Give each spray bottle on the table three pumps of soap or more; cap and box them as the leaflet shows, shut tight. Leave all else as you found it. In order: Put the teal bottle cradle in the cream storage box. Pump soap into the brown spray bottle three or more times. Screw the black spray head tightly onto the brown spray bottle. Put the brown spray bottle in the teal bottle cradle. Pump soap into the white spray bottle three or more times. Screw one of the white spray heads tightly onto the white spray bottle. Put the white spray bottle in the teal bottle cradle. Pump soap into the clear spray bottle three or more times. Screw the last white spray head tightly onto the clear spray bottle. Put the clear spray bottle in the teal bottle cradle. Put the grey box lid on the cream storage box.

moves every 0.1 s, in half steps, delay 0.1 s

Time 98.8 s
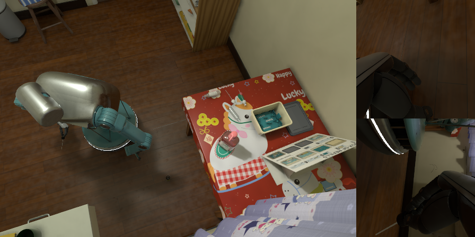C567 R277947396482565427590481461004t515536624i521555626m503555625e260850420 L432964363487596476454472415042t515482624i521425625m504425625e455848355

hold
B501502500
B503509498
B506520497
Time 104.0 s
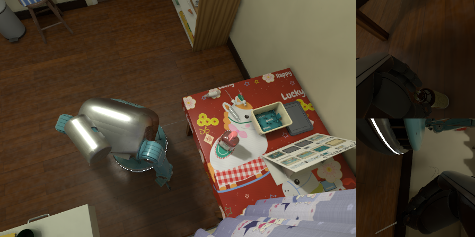C567 R341947361476565428586481454004t515535624i522554626m504555625e326850385 L493982315490598485447482417032t515477624i521430625m504429625e488860310

Lt500497501i500506500m500504501
Lt500497500i500506500m500505500
Lt500496500i500506500m500506500
Lt500495500i500506500m500506500
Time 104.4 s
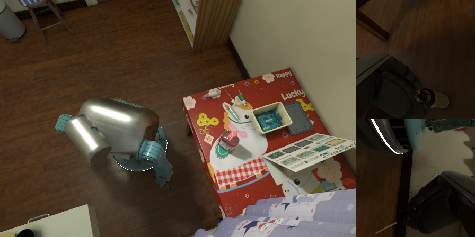C567 R341947361476565428586481454004t515535624i522554626m504555625e326850385 L493982315491598485447482417023t515474625i521437626m505434626e488860310

Li500506500m500505500
Lt500496500i500506500m500506500
Lt499500500i500501500m500506500
Lt500495499i500504499m500502499
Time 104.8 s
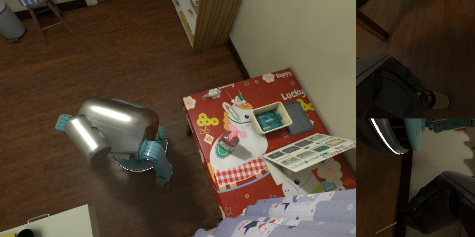C567 R341947361476565428586481454004t515535624i522554626m504555625e326850385 L493982315491598485447482417014t515471625i521443626m505440626e488860310

Lt501485496i499509497m500503498
Lt502480494i499511496m500503497
Li499510496m500505497
Lt501483495i499511496m500508497
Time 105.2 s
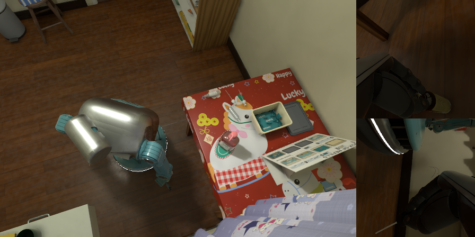C567 R341947361476565428586481454004t515535624i522554626m504555625e326850385 L493982315491598485447482417010t516468624i521446626m504441626e488860310

Lm500509497
Li499511495
Lt501483494i499511495m501508496
Lt501483494m501509496
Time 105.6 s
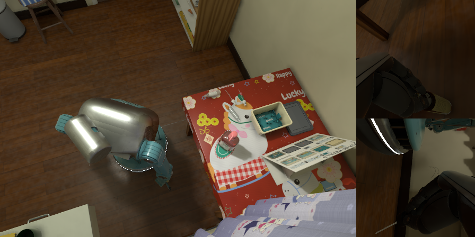C567 R341947361476565428586481454004t515535624i522554626m504555625e326850385 L493982315491598485447482417007t516467624i521448625m503441626e488860310

Lt501482494i499508497
Lm501510495
hold
Lt501481493i499509496m501511495
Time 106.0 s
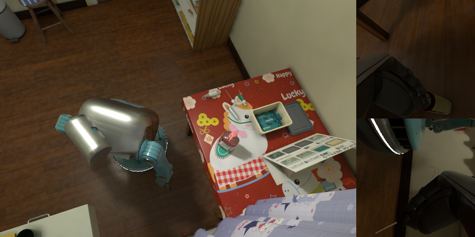C567 R341947361476565428586481454004t515535624i522554626m504555625e326850385 L493982315490598485447482417007t516466624i522449625m504441626e488860310

L500498500
L500494500t501480493
L500488500i498509496
L500482500t501480492m501512494
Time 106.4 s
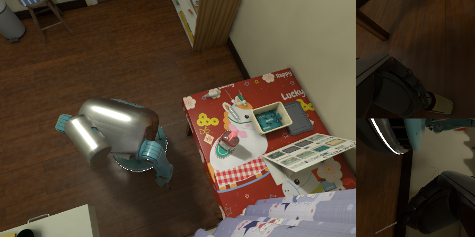C567 R341947361476565428586481454004t515535624i522554626m504555625e326850385 L493982315491598485447482417006t516466624i522450624m504440626e489860310

L502476500m501513494
L500468500t500481493m501515493
L500460500t500484494i499507497
L500456500
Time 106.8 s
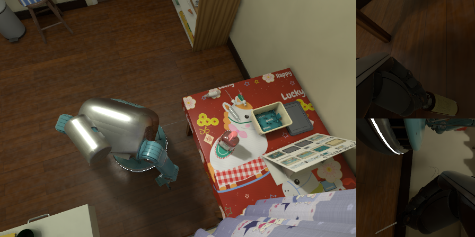C567 R341947361476565428586481454004t515535624i522554626m504555625e326850385 L493976315491598484447482417000t517462623i520455622m505439627e499857307

L500464500t501481492
L500482500i500509496m499501500
Lt502503502i502496502m499495504
Lt502500502i502496502m499498504
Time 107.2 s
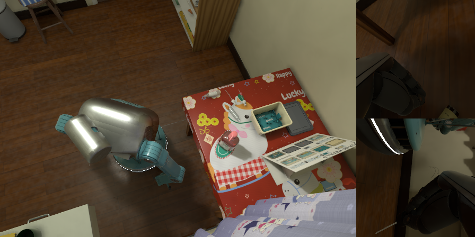C567 R341947361476565428586481454004t515535624i522554626m504555625e326850385 L493969315491598484447482417000t513459622i519454623m505451621e507853304

Lt502499502
Lt502496501
Lt502496499i500501499m500501499
Lt502487496i499508497m500505498
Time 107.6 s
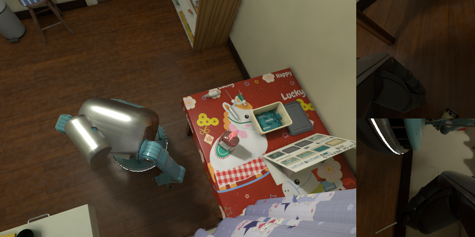C567 R341947361476565428586481454004t515535624i522554626m504555625e326850385 L493969315491598485447482417000t514460625i521449625m504449625e507853304

Lt502489496i499507497m500504498
Lt501497499i500503500m500501500
hold
hold
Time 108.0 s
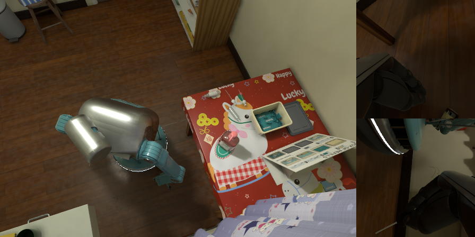C567 R341947361476565428586481454004t515535624i522554626m504555625e326850385 L493969315491598485447482417000t514458624i521450625m504451625e507853304

Li499502499
Lt501497499
Li500501499
hold
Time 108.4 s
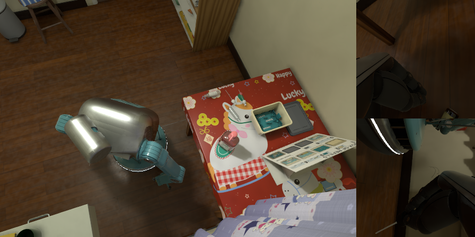C567 R341947361476565428586481454004t515535624i522554626m504555625e326850385 L493969315491598485447482417000t514460624i521451625m504450625e507853304

hold
Lt501497499i500498500
hold
hold
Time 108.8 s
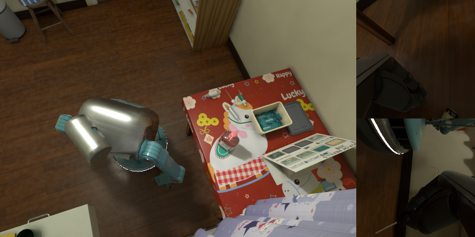C567 R341947361476565428586481454004t515535624i522554626m504555625e326850385 L493969315491598485447482417000t514460624i521452625m504450625e507853304

hold
Lt501496499
hold
hold
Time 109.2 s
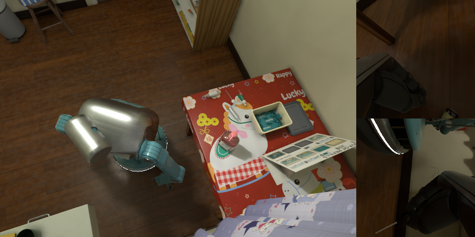C567 R341947361476565428586481454004t515535624i522554626m504555625e326850385 L493969315491598485447482417000t513461624i521452625m504450625e507853304

Li501498500
hold
hold
Lt501497499
